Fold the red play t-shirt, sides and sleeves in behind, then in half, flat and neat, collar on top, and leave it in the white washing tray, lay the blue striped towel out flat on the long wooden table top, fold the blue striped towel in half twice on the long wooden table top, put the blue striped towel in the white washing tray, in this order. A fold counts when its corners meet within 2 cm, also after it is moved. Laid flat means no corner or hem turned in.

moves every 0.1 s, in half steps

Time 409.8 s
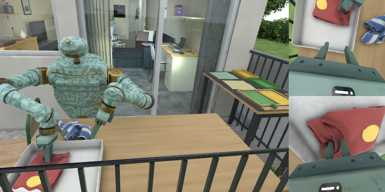C527 R394667407501596473507473404024e330595451 L446633414454588485492513599051e509620474

R491498502
R491498502
R493500500
R496500501
hold
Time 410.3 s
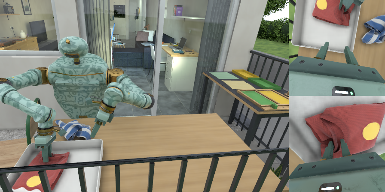C527 R392667407501596473507473404024e328595451 L446633414454588485492513599051e509620474

hold
R500500503500500500496
R500500503500498500492
R498500504
R498500504499500498496
R500500503
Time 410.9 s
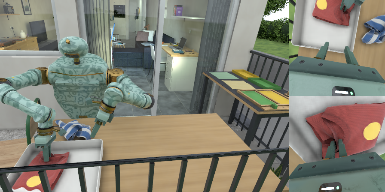C527 R392667408501596473508473404012e328595451 L446633414454588485492513599051e509620474

R501502504500500500496
hold
R500500503500500500497
R500500503
R499500506500500500504
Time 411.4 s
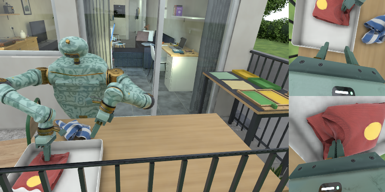C527 R392668408502596472508472404003e327596451 L446633414454588485492513599051e509620474

hold
hold
R500498500500500500495
hold
hold
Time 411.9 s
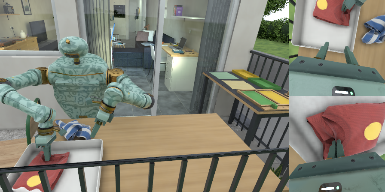C527 R392668408501596472508472404003e327596451 L446633414454588485492513599051e509620474

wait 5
R500494503
R500490503
R500486503503500500500
R500484503
R500482500
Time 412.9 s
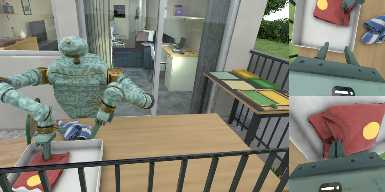C527 R392665409501596474508474404003e327594451 L446633414454588485492513599051e509620474

R500484500
R500486503
R499486506
R500488507
R500488510
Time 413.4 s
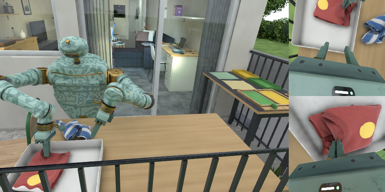C527 R392662409501596473508473404003e327592452 L446633414454588485492513599051e509620474

R500490510
R499490508
R500492507
R500494507
hold
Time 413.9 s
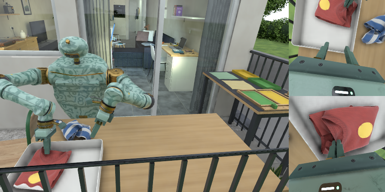C527 R392660411501596474508474404003e326591452 L446633414454588485492513599051e509620474

hold
hold
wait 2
R500498500502500496500 L490504503
R500498500504500492500 L478510504500500500497
R498498501506500488500 L468514504
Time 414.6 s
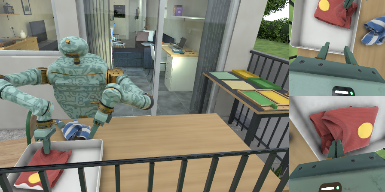C527 R392660411505597475507475403003e325591452 L443634415454588485492513599048e508621473

R500498500507498485500 L464518502502498499500e479516488
R501498502507498482500 L461522504
R500498500507498482500 L458522504500498497500
R500496500507498482500 L455524503
R500496500507498482500 L455524503502498499500
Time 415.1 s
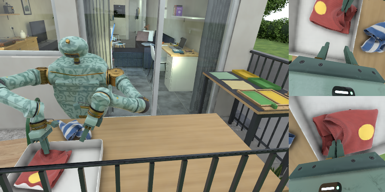C527 R392659411519596481505480402003e318596453 L433640415456589485491512599048e502624470

R501498502508498484500 L458526504502498499500
R501498502507498485500 L462526503499498498500
R501496502506498488500 L465526503499498498500
R500498500503498490500 L467530502499498498500
R500498500 L467532502498500497500
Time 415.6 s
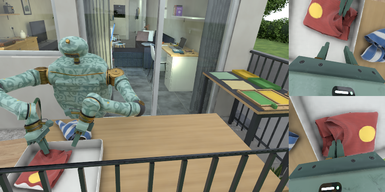C527 R392659411531594487505485401003e313600454 L422649415458589484489512599048e496629468

R500498503502500499500 L468534501498500497500
R500498503 L471534501496500498500
L472534503496498498500
L477530502
L481526501499500498500
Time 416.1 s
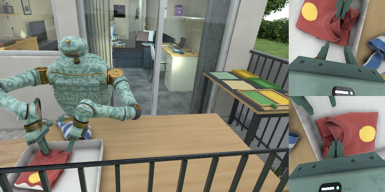C527 R392659411531594488505485401003e313600454 L415658416460590482489515598048e491634467

L486522501e484520502
L488520501
L491518502
L493514500
L496512501
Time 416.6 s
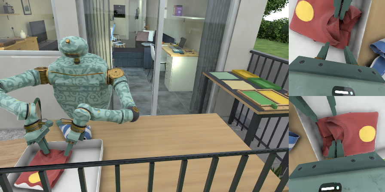C527 R392659411531594488505485401003e313600454 L412663415460590482489515598048e488638467

L496508501
L498504501
hold
hold
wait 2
L496500498497500502500
